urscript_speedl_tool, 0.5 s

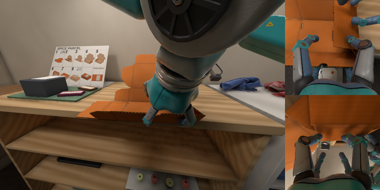R 95 56 313, -74 67 6, -53 -53 -66, 64, tips 0 -42 124, 37 0 123, 0 36 123, -37 0 123. L 55 109 218, 6 73 68, 72 -50 47, 90, tips 0 52 123, 52 0 123, 0 -51 123, -51 0 123. Base. Camera 162, 0 33 94, 100 0 0

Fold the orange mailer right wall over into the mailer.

speedl(in_tool([0.013, -0.101, -0.113, 0.00, -0.34, 0.73]), a=5) # right
rq_move(150) # right
set_thumb([0.000, 0.019, -0.001]) # right
set_index([-0.011, 0.000, 0.000]) # right
set_middle([0.000, -0.009, 0.000]) # right
set_ring([0.011, 0.000, 0.000]) # right
speedl(in_tool([0.000, 0.000, 0.000, 0.00, 0.00, 0.00]), a=5) # left
rq_move(75) # left
set_thumb([0.000, 0.000, 0.000]) # left
set_index([0.000, 0.000, 0.000]) # left
set_middle([0.000, 0.000, 0.000]) # left
set_ring([0.000, 0.000, 0.000]) # left
set_base([0.000, 0.000, 0.000])
